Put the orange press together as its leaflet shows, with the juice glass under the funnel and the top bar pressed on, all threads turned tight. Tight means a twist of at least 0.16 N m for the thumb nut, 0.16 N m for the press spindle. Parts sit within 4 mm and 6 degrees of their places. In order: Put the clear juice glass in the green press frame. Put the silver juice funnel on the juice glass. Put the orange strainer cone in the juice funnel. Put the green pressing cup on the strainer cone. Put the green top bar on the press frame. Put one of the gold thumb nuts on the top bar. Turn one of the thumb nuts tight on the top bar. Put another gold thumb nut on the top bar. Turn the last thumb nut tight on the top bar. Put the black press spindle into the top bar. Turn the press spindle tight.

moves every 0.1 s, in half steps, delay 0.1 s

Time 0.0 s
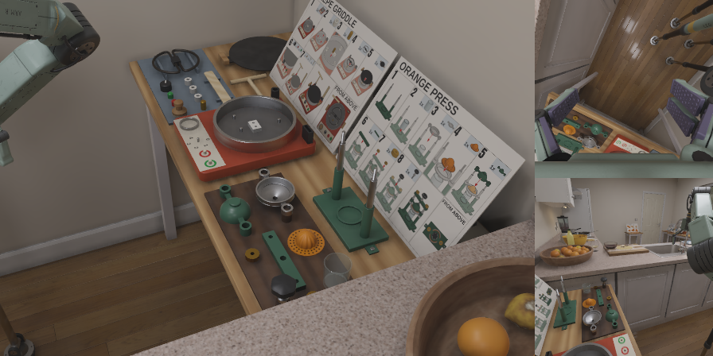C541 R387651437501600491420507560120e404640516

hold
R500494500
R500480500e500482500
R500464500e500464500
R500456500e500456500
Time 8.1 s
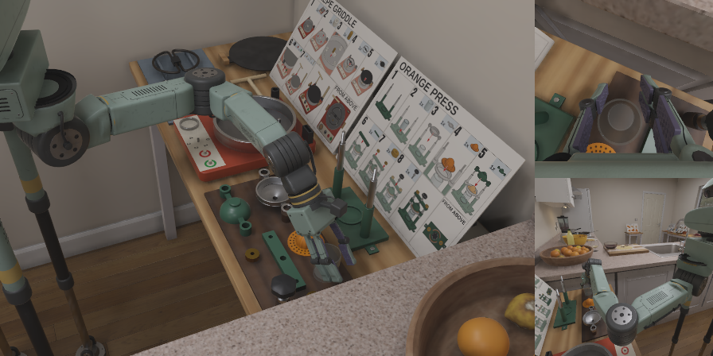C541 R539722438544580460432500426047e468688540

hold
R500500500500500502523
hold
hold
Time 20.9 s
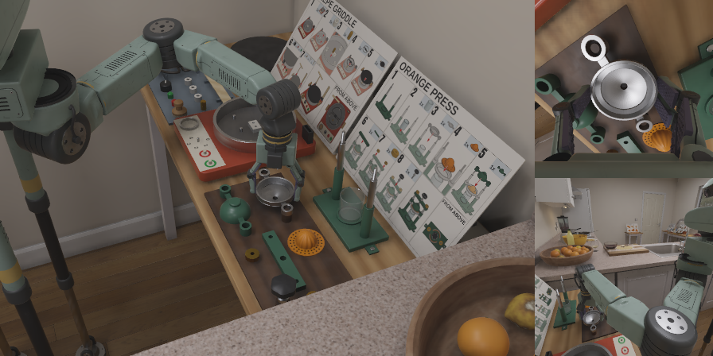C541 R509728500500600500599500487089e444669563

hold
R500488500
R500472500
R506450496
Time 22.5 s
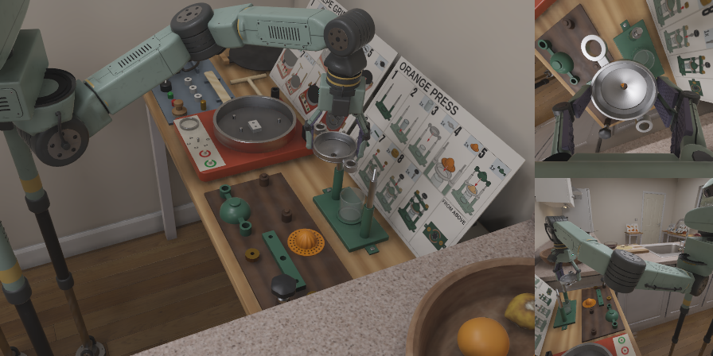C541 R540681483499600499599501487089e467646533

R557506517
R537514516
R519516509
R506510506
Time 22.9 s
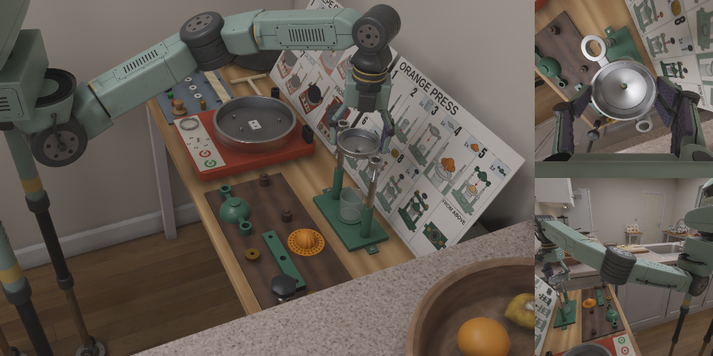C541 R551682486499600499599501487089e473647523

hold
hold
hold
R500500500
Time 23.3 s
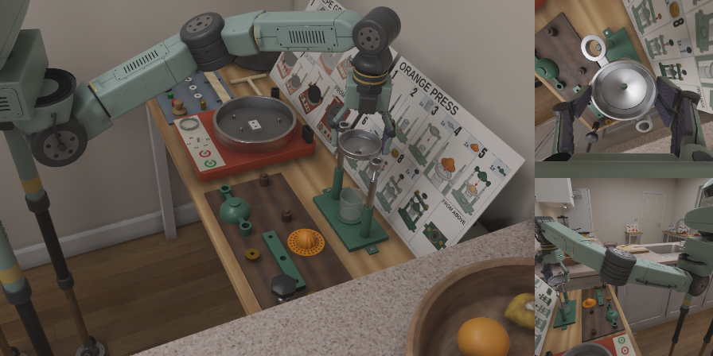C541 R551683486500600500599500487089e473647524

R502502500
R502506502
R500510502
R500510500
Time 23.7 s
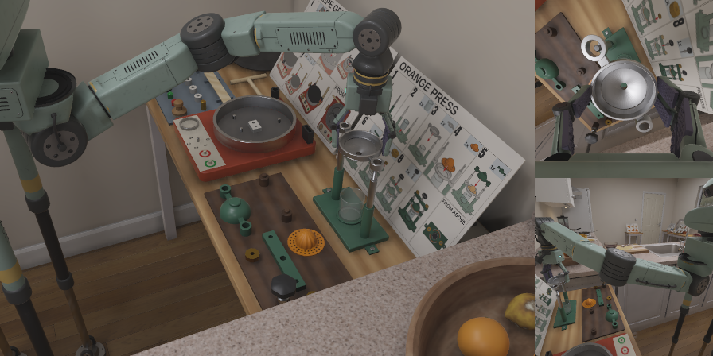C541 R551684487500600500599500487089e473647524

R500510500
R500510500
R500512500
R500512500
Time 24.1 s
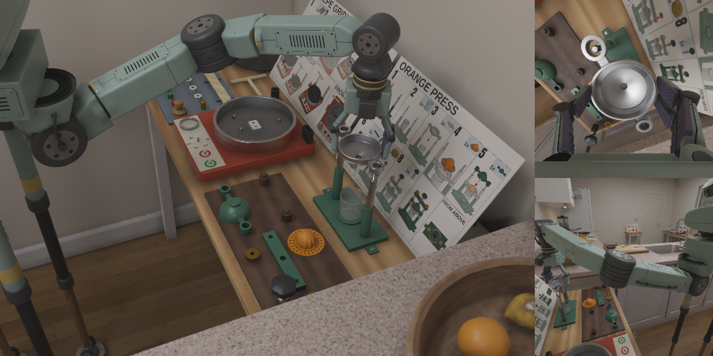C541 R551686487500600500599500487089e473649525

R500510500
R500510500
R498510500
R500510500
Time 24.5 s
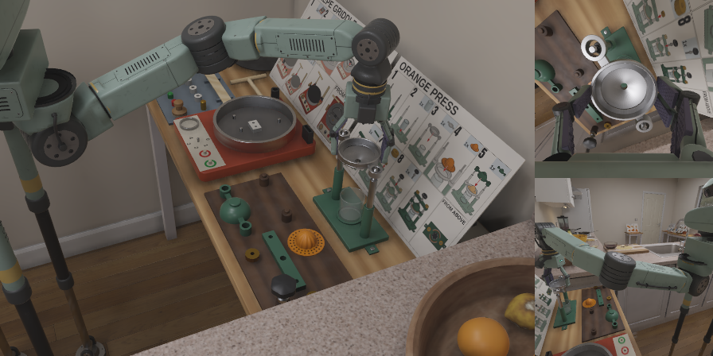C541 R551689486500600500599500487089e473650525

R500510500
R500510500
R500510500
R500510500
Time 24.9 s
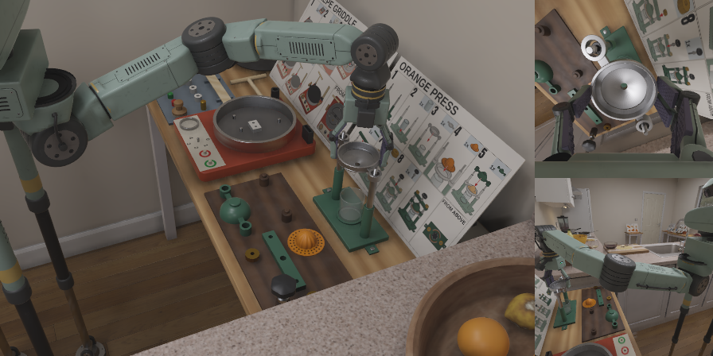C541 R551691486500600500599500487089e473651526

R500510500
R500508502
R500504502
hold
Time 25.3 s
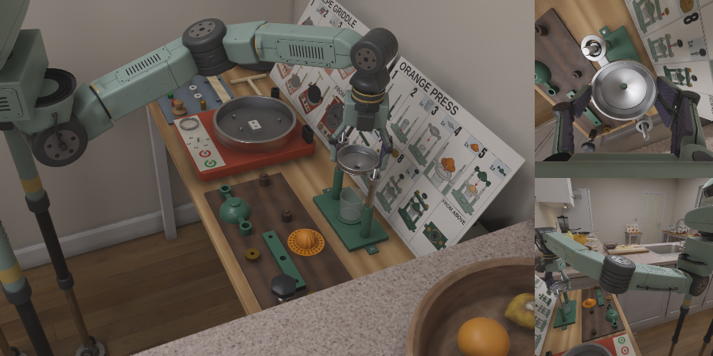C541 R551693487500600500599500487089e473652527

hold
R500510500
R500524500
R500538500
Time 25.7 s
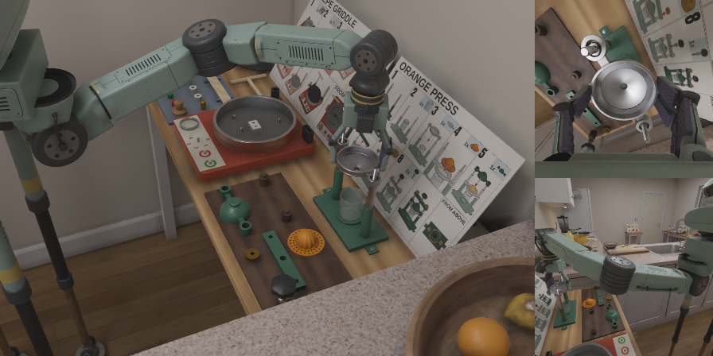C541 R551695487500600500599500487089e473652527

R500546500
R498550500e503530512
R500546500e503530510
R500536500
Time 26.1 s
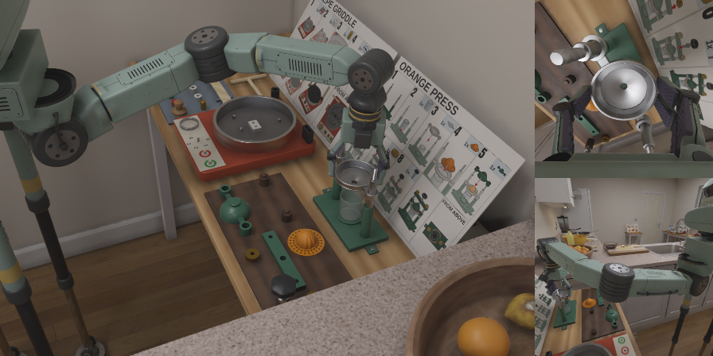C541 R551705487500600500599500487089e473657529

R498526500
R500516500
R500508500
R500504500
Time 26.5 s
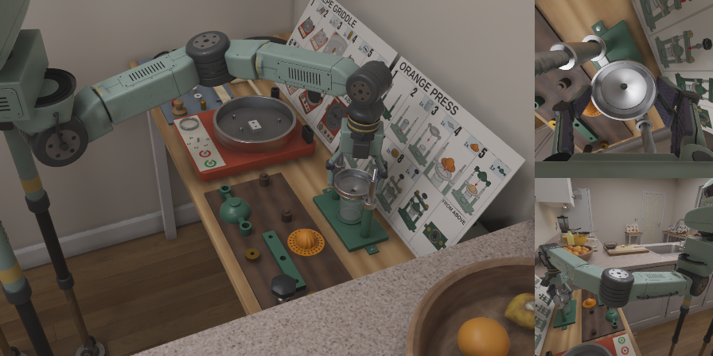C541 R551710487500600500599500487089e473661531

hold
hold
R500500500
hold
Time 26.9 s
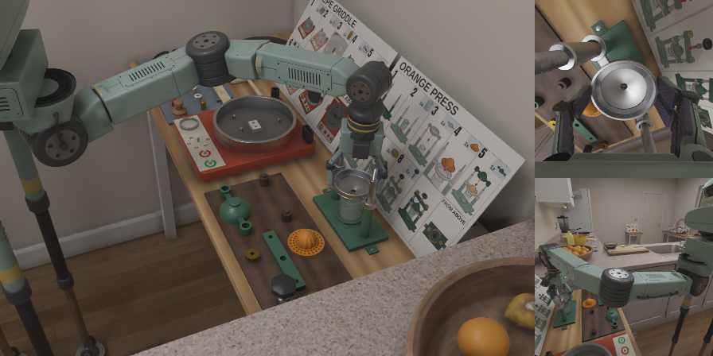C541 R551710487500600500599500487089e473661531

hold
hold
R500500500500500500512
hold
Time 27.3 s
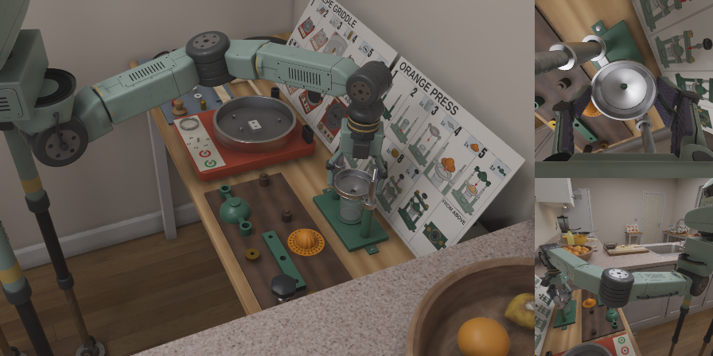C541 R551710487500600500599500487089e473661531

hold
hold
hold
hold
